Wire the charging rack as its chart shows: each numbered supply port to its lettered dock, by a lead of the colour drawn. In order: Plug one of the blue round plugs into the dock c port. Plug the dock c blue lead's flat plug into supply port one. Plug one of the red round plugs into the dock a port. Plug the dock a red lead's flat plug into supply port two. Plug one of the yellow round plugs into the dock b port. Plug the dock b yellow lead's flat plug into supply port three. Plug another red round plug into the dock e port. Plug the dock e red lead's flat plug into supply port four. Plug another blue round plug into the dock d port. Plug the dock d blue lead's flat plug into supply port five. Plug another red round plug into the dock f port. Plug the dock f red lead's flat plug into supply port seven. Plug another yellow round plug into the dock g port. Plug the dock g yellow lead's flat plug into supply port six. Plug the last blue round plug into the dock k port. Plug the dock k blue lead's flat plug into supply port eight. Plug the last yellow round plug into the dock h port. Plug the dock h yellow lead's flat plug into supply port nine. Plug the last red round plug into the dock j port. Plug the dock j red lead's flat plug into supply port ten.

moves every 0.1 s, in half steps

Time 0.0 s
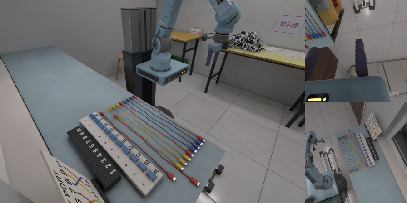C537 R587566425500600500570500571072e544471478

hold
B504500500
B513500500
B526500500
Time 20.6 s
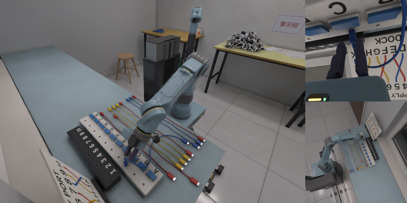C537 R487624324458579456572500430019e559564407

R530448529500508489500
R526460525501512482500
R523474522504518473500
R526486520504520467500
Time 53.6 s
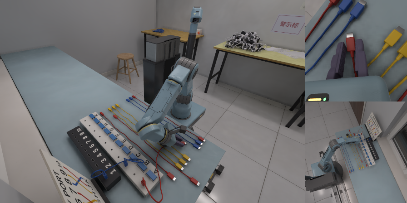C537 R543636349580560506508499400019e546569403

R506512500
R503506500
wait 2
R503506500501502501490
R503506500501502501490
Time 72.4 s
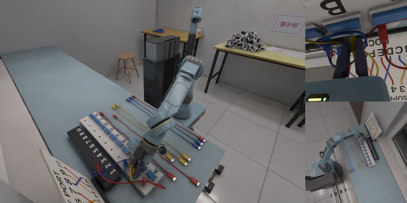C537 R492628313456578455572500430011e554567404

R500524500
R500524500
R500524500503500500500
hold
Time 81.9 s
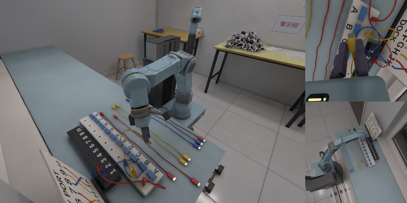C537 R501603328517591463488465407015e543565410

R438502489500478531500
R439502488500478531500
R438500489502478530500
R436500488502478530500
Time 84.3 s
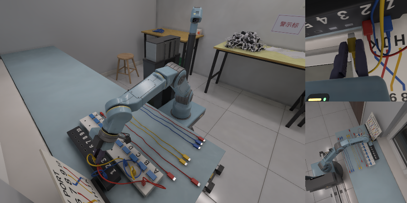C537 R457621319459580457572500431015e532575402

R496516501
R497518500500502500500
R499518501
R500516500
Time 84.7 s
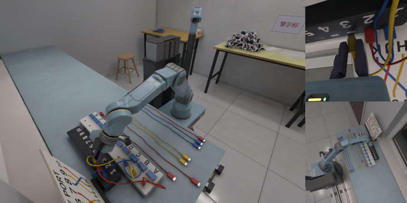C537 R456625320458580458571500430015e532576402

R500516500
R500518500
R500524500
R500528500
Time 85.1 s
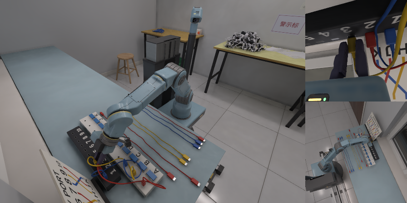C537 R457627320457579457571500430015e532575401

R500530500503500497500
R500522500
hold
hold
R500510500
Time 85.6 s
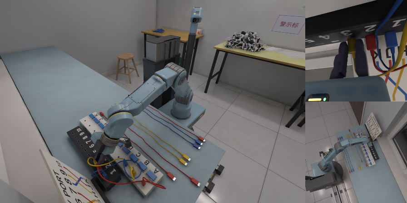C537 R457628320457579456572500430015e532575401

R500500500
R500496500
hold
hold
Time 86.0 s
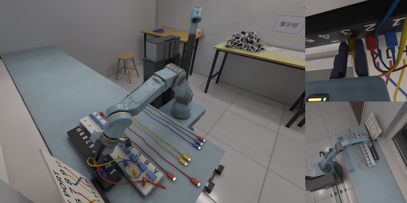C537 R456628320458581458571500430015e532576401

R500496500500500500510
R500496500500500500504
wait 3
R500502500
R503498503
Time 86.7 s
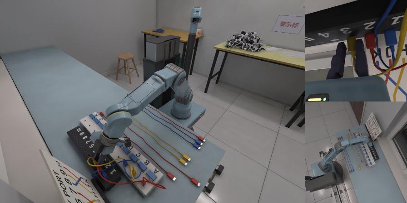C537 R457627320458581458571500430019e532576401

R509488508
R517468517
R527450524
R530444529504496501500
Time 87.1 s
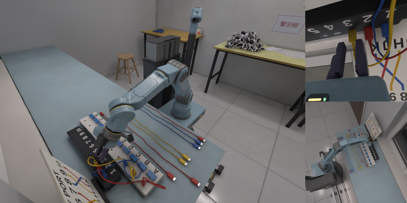C537 R460621323458581458571500430019e535571405

R529446531513492501500
R527452529520488500500
R524460524525482500500
R519470524528478500500
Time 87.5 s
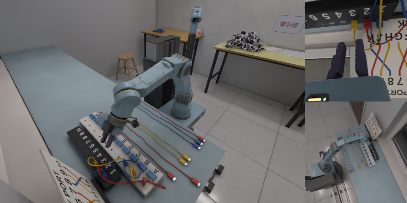C537 R466610329461585465578509438019e539567409

R513478530530478501500
R507486538530478501500
R502494547531478500500
R499498550531480500500
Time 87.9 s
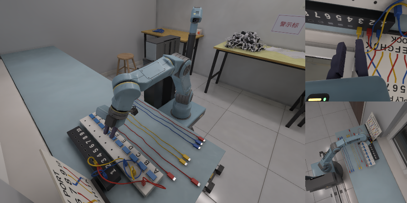C537 R468607338466592479587522455019e538567410

R499502552531478500500
R499502550530478501500
R498502551530478501500
R499500550531480500500
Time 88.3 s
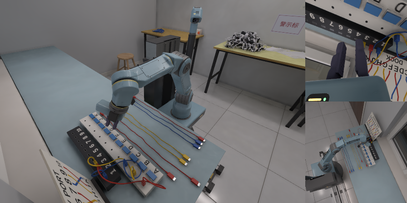C537 R468607349467594495592530477019e538565412

R498500551531480500500
R499500550530478501500
R498500551528478500500
R498500551531478500500
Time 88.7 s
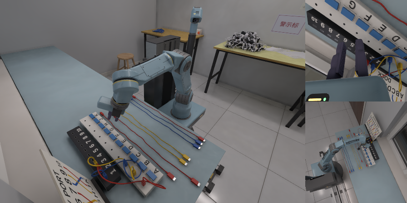C537 R468607360467594511594533499019e540563414

R498498551531478500500
R501498551530478501500
R498498551530480501500
R498500548530480501500
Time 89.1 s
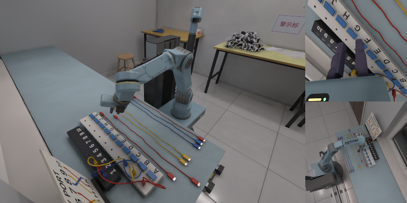C537 R467607371463589526592531522019e542561417

R498500548530478501500
R498508542531478500500
R498520534531478500500
R497530525530478501500
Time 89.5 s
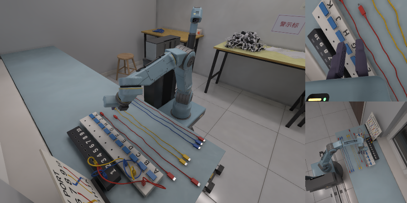C537 R467609381458582539587524544019e544560419

R497536523528480503500
R497540520530480501500e500502497
R497538520528478500500e500502497
R496538521528478500500
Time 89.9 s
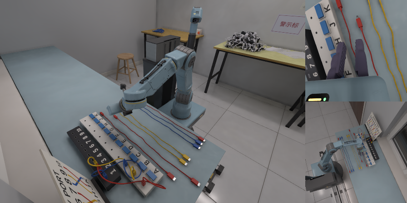C537 R466617385450572549578513561019e545560418

R497540520530480501500
R496542518524484501500
R495546517514488500500
R490542516508494500500
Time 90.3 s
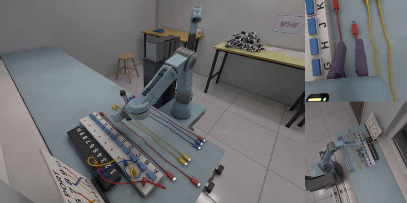C537 R465626390443562554569501572019e545561415

R490532510503498500500
R494520506
hold
R500502500
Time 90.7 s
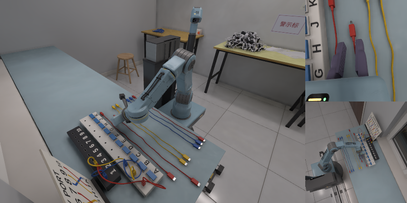C537 R463631391443562554569500573019e544562414

hold
hold
R489504509500500500497
R478510520
R473516524
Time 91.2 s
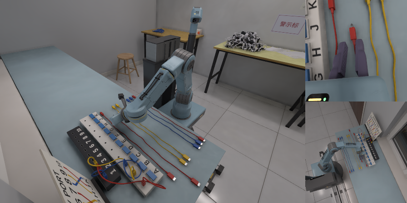C537 R461632393443562554569500573016e543563414

R479518521
R486518514
R490518510
R493516504
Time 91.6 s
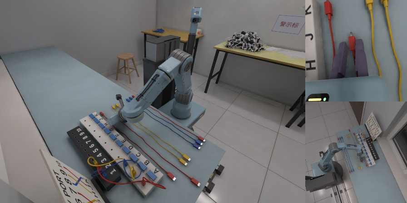C537 R457636397443562554569500573016e540564414

R496512504
R499508501
hold
hold
R499504501501502499484
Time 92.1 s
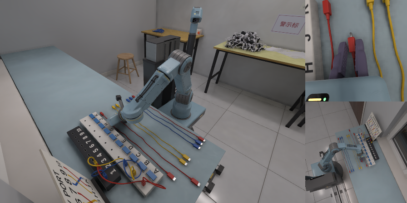C537 R457638397443561554569500572016e540564413

hold
R500504503500500500500
hold
hold
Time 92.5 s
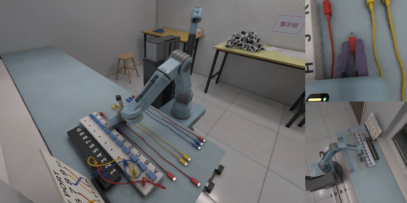C537 R457638397443561554569501572011e540564413

hold
R500500503
R497494506
R489484511499500499500
R479474521496500496500
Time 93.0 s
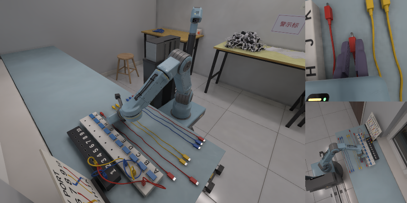C537 R455635399443562554569500572011e540563414

R466470540491500492500
R453474557486500486500
R443478570483500483500
R440480576483500480500
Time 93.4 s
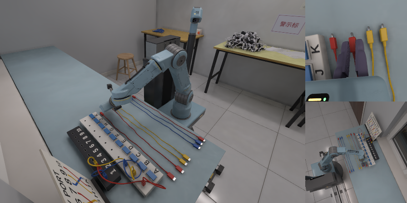C537 R446630410450572548569500572011e535560424

R441478574481500482500
R444476566480502483500
R459472541480506486500
R482468510477514489500
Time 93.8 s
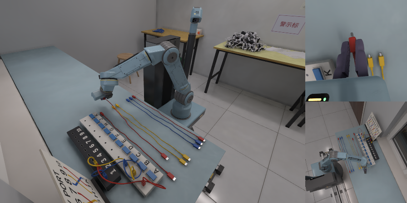C537 R434624424462585536572502570011e527560433

R503460480474520495500
R514454457476524499500
R521452447475526500500
R522454446475526500500
